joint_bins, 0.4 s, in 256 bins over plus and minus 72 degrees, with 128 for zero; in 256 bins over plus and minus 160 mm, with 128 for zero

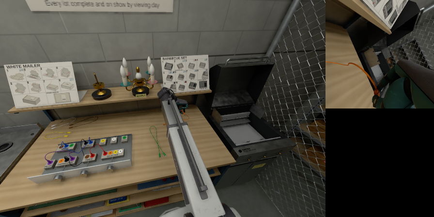R joints 1 100 150 -49 -97 58, 664 -156 264, -27 -24 -93, 31 -94 15, 0, tips 14 37 121, 16 60 122, 6 33 78, -8 30 70, -17 31 62. Torso joints 692. Base. Camera 38 151 825, 77 -18 -61, -23 -97 0

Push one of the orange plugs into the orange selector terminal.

126 140 116 135 129 135 0 128 129 127 128 127 128 128 128 125 128 127 125 128 128 126 128 128 128 128
